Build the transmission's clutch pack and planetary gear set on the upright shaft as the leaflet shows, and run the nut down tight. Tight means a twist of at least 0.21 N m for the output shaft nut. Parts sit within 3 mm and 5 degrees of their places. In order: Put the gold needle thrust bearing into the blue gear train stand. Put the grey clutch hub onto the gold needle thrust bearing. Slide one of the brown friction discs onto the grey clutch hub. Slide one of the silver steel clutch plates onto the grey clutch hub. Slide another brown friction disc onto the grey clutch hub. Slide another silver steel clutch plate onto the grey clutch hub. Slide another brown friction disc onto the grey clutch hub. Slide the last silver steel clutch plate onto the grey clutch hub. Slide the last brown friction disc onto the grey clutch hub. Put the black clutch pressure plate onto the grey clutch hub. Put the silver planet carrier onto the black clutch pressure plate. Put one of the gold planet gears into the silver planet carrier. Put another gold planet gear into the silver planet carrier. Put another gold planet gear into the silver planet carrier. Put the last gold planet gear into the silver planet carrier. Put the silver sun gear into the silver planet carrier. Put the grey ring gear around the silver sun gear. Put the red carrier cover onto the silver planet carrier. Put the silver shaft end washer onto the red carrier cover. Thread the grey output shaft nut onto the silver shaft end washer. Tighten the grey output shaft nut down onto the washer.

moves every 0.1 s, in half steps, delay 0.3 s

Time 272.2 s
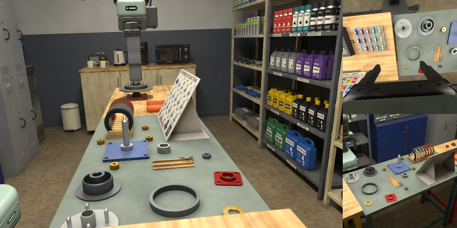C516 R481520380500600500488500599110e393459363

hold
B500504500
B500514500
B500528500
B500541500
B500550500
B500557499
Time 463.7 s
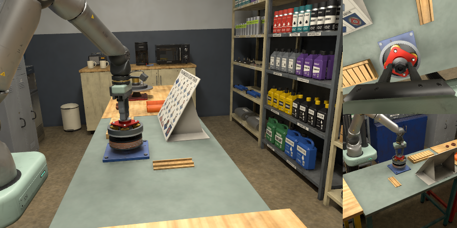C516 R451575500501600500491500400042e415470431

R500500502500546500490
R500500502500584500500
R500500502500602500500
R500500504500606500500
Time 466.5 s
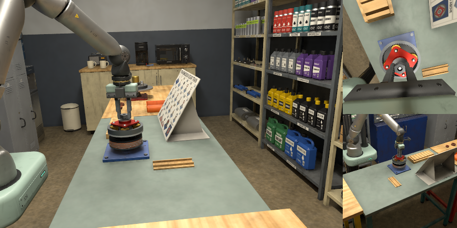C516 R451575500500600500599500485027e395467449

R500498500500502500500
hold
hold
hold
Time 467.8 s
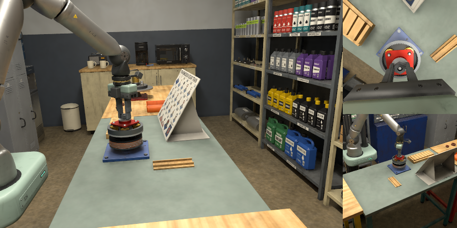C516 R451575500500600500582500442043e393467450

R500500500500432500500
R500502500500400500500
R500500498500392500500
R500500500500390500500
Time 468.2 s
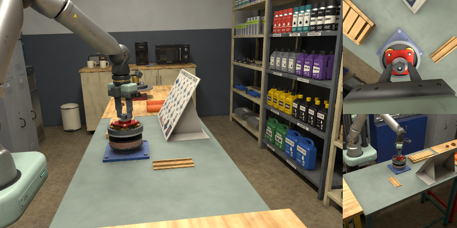C516 R451575500500600500586500448042e394467450

R500500500500390500500
R500500500500390500500
R500500500500390500500
R500500500500392500500
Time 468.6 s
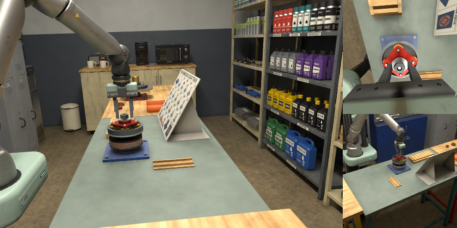C516 R451575500500600500597500525042e396467447

R500500500498390500500
R500500500498390500500
R500500500500390500500
R500500500500390500500
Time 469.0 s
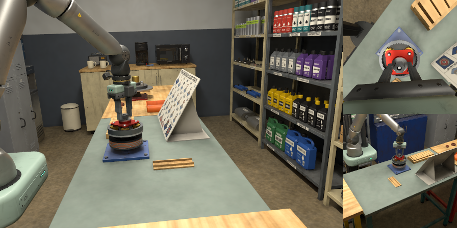C516 R451575500500600500547500588042e399467445

R500500500500390500500
R500500500498392502500
R500500500498392500500
R500500500500390500500
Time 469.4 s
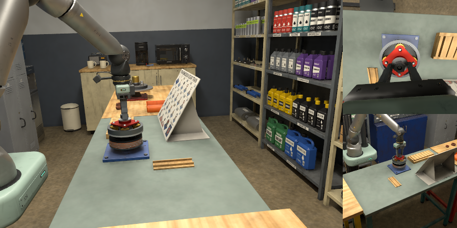C516 R451575500501600500465500594042e402467442

R500500500500390500500
R500500500500392500500
R500500500500392500500
R500500500498390500500
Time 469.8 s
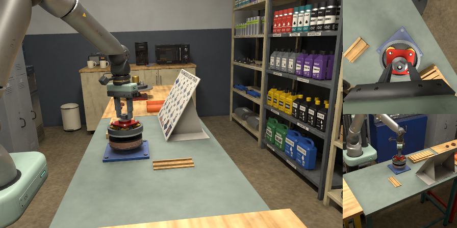C516 R451575500501600500407501537042e405468439

R500500500498390500500
R500500500500390500500
R500500498500390500500
R500500500500402500500
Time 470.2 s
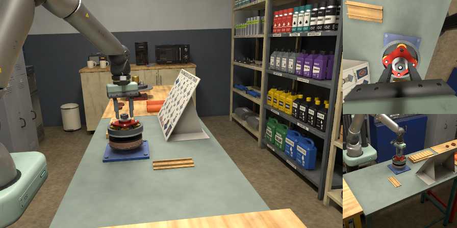C516 R451575500501600500410500456042e409468436

R500500502500424500500
R500500500500452500500
R500500500500478500500
hold
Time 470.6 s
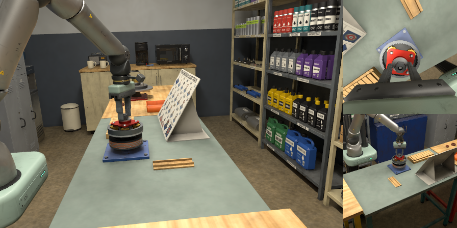C516 R451575500501600500469500405042e413470432

R500500500
R500500500500502500460
R500500500500502500460
R500500502500500500473
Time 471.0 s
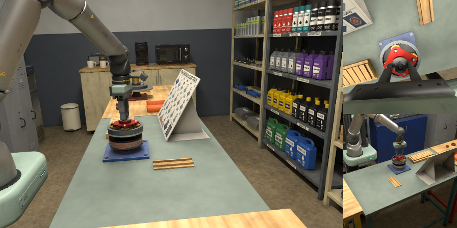C516 R451575500501600500492500400042e415470431

hold
R500500502500508500500
R500500502500546500500
R500500502500584500500
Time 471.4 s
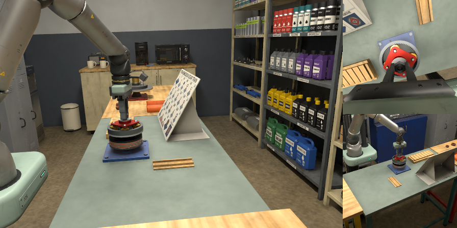C516 R451575500501600500491500400027e415470431

R500500502500602500500
R500500502502606500500
R500500504502608500500
R500500504500608500500
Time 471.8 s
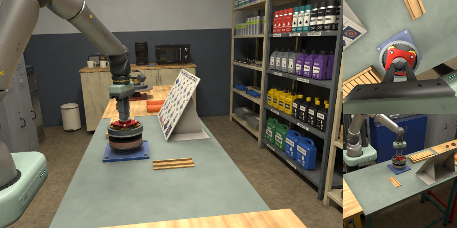C516 R451575500500600500459500409027e413469433

R500500504502606500500
R502500504502606498500
R502500504500608498500
R502498504502608498500
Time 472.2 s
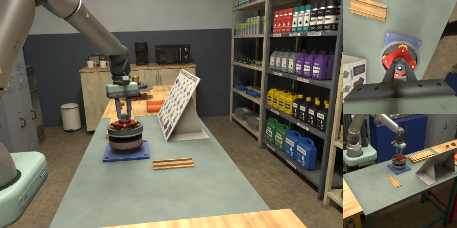C516 R451575500500600499406500466027e409468437

R502498504502606498500
R502498504500606498500
R502498504500606498500
R504498504500606498500
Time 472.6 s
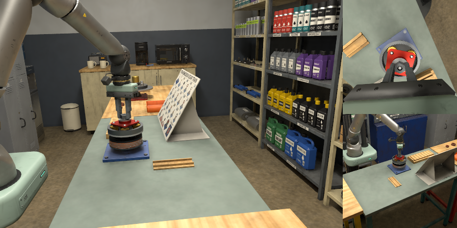C516 R451575500500600500411500545027e405468439

R504498502500608498500
R504498502500608498500
R504498502500606498500
R504498502500606498500
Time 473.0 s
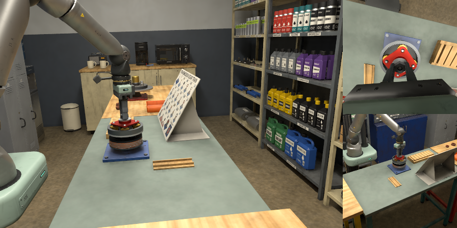C516 R451575500499600500470500595027e402467442

R504498502500608498500
R504498502500608498500
R502498502500606498500
R502498500498606498500
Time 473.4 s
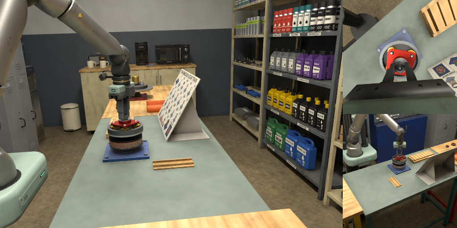C516 R451575500499600500548500588027e399467445

R502498500498606498500
R502498500500606498500
R502498500500606500500
R502498500500600500500
